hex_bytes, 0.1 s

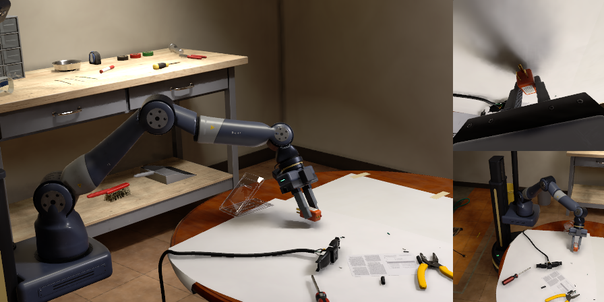R 197 716 1807, 34 85 -40, 68 7 73, 27. Camera 1503, -1 28 96, 100 4 0

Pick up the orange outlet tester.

8237637B783C8B96B6FDB
